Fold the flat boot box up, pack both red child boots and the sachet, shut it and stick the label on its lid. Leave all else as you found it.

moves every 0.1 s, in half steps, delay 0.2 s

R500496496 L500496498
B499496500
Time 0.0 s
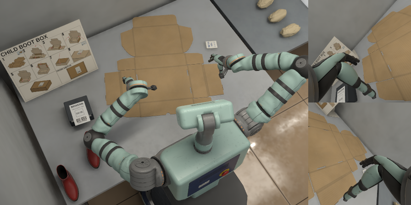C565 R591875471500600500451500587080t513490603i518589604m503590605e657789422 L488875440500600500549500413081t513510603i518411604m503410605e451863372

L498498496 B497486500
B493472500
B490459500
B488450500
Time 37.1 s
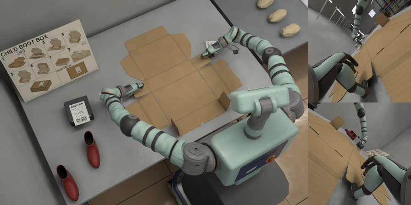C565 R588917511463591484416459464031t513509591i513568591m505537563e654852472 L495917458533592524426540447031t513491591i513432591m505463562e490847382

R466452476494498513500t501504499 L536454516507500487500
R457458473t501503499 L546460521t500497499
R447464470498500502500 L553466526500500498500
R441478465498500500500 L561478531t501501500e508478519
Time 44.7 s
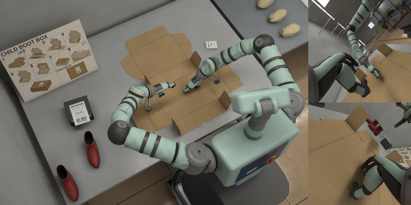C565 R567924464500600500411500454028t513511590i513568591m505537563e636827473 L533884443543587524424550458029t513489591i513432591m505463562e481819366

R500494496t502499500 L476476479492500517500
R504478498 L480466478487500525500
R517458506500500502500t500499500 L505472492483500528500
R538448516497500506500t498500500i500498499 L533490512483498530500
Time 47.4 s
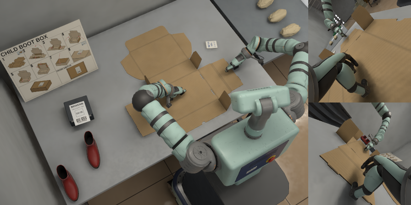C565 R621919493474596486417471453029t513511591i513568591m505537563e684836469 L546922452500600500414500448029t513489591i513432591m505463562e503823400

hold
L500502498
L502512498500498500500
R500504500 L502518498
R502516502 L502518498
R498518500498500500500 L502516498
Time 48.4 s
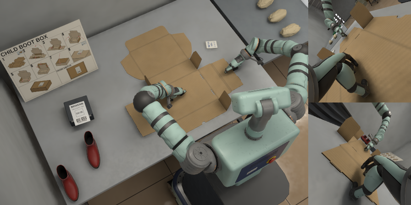C565 R621922493474596485417470453029t513511591i513568591m505537563e682839470 L547924452499600500415500447029t513489590i513432591m505463562e504825401

R492492495497500506500 L502516498500500498500
R492486497495500510500t499504499 Li500499501
R492480497493498513500 Li500498502
R492474495490498515500t499505498 Lt499498500
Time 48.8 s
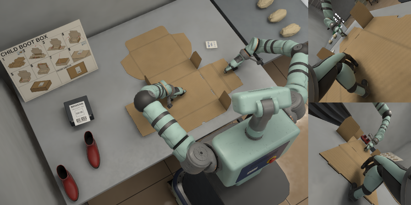C565 R620922492474595485417470453031t513508592i513568591m505537563e683839470 L547924453499600500415499447030t513490591i513433591m505463562e504825401

R490468495490500517500t498506498 Li499498502
R487464493490500521500 Li499497502
R481464490487500523500t498507497
R477464489488500521500
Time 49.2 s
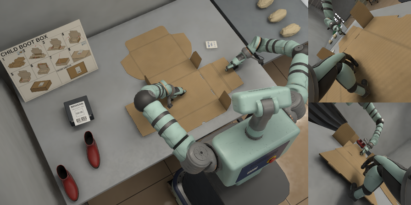C565 R620917492464591480421459455031t514508592i513568591m505537563e684840469 L547924453499600500415499447028t513489591i513434591m505463562e504825401

R471466485490498517500t498506498 Li499495502
R466468482
R462468480 Li499494502
R462464480 Lt499500500
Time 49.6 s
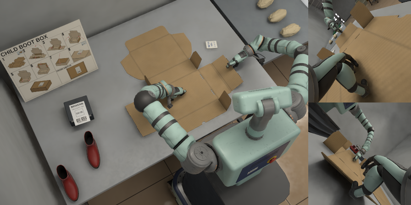C565 R618909491452584473427445459027t513513590i513568591m505537563e686840468 L547924453499600500415499447028t513489591i513434591m505463562e503825401

R464454482t498499500 Lt500501500
R466444482500500500500t500496501e504462500
R460442478t501496501 Li499495503
R453446473 Li499494503
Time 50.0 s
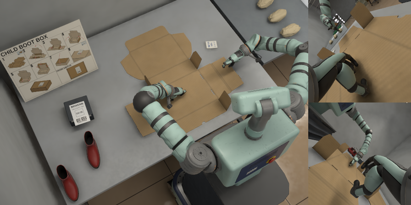C565 R610900487452583472428444459024t512516589i513568591m505537563e687835468 L547924453500600500415500447027t512487590i513433591m505463562e503825401

R447450470500500498500t501498501
R441458467 Lt501502501
R437466465500500498500
R433474465502500496500 Li499493503
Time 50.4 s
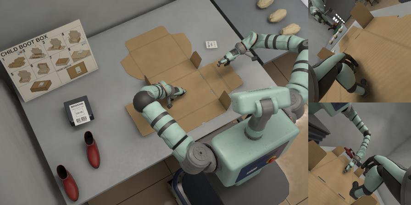C565 R600889481453584473427445459028t513512590i513568591m505537563e686828469 L547924453500600500415500447027t512488590i513434591m505463562e503825401

R432482462505500494500
R430494462505500492500 Lt500503500i499492503
R430504462503500492500
R454502475505500492500 Li498492503
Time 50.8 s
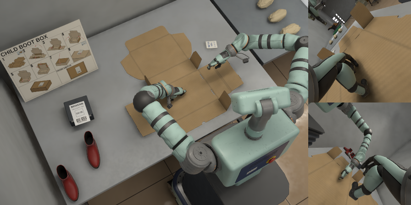C565 R588884474455585474426448458028t513511591i513568591m505537563e681825471 L547924453500600500415500447028t513488591i513434591m505463562e503825401

R494496495505500490500
R523482509508500485500 L500508498i498491503
R533468510512500479500 L500496498t501503500
R516470500515500473500 L495476493t501503500i498491503
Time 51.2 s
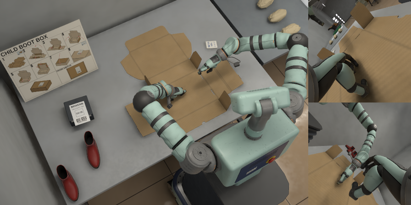C565 R577884468460589477423454456029t513511591i513568591m505537563e673822473 L547924453500600500415500447028t512488590i513434591m505463562e503825401

R486482484515500469500e446426494 L485454488500500498500t501500500
R458504475516502468500 L468450478502500496500t500499500i501504499
R439532473517504470500 L446462464505500492500i501507498
R436558479515504473500 L427476454505502489500t500499500i501507498
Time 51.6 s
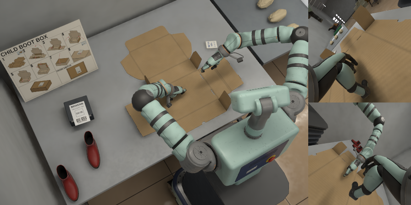C565 R580880469479597487415475453029t513511591i513568591m505537563e670808471 L545919452500600500415500447035t513491591i512425594m505463562e502820399

R449572484512504479500 L417484453505502489500
R471586491507502489500 L415490450507502489500i500501499
R490594495 L419490449507502489500
R502598498502500500500 L419490449505502489500
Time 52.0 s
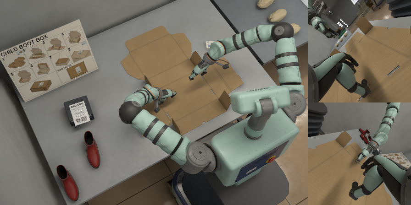C565 R569891465498600498411498454029t513511591i513568591m505537563e646802471 L531913443507600505415509448030t513489591i513432592m505463562e489819383

R504596498 L419490451505502489500
R502580498 L419490451505502489500
R502556498 L419492451505502489500
R502532498 L426500456505502489500
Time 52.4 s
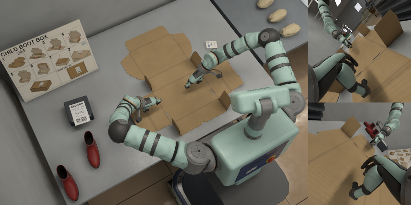C565 R567913465500600500411500454029t513511591i513568591m505537563e638818473 L513911432516598510415519450030t513489591i513432591m505463562e480823365

L442512463505500492500
R502500498 L462528476502500496500
L479542486
L491536493
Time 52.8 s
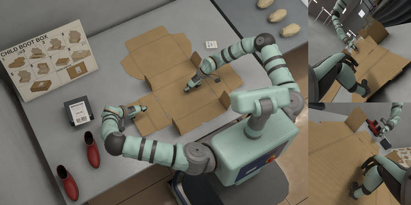C565 R567921464500600500411500454029t513511591i513568591m505537563e637825473 L498911423524596514417528452030t513489591i513432591m505463562e478827355

L498516496500500500500
L502502498
hold
hold
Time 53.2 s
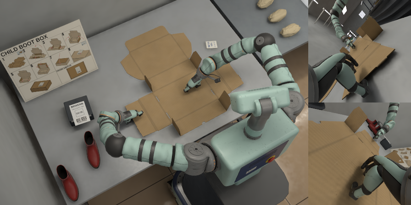C565 R567922464500600500411500454029t513511591i513568591m505537563e637825473 L493919420526596514417529452030t513489591i513432591m505463562e478833356

hold
hold
R506498501 L504496502
hold
L504496500
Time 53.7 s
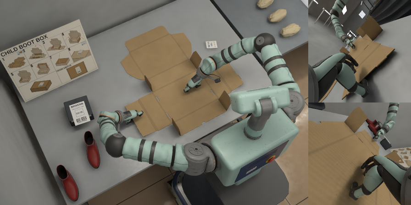C565 R567921464500600500411500454029t513511591i513568591m505537563e637825473 L493919420525596514417529452030t513489591i513432591m505463562e478833356

L504496498
hold
L502500498
R502506498 L504512498
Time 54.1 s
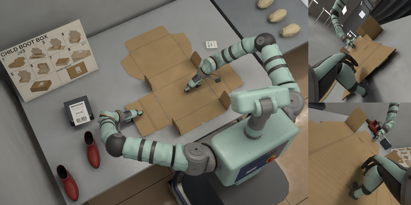C565 R568922465500600500411500454029t513511591i513568591m505537563e638825474 L493919421525596514417529452030t513489591i513432591m505463562e478833357

R502514498 L510522501
R502518500 L515516506
R502516500 L519504508
R502516498t499500500 L523500511
